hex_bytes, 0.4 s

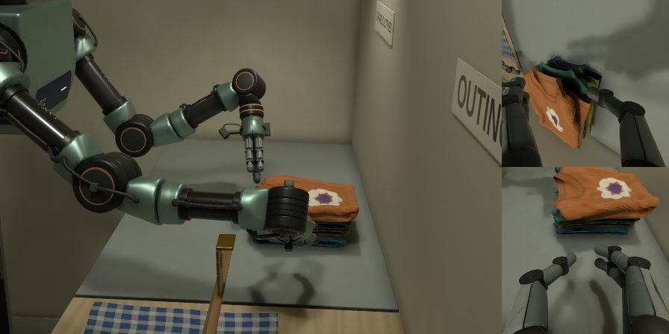R 85 554 1185, 8 58 81, 100 -7 -5, 26, tips 0 -22 145, 12 21 147, -12 21 146. L 24 538 1481, 9 85 -53, 5 52 85, 83, tips 0 10 142, 12 -90 138, -12 -90 139. Base. Camera 628, 1 33 95, 100 -2 0

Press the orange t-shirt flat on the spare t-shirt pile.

800800800800800800CAB8008008008008008008008008007738657FC80B8477F5572800800800800800800800800800800800800
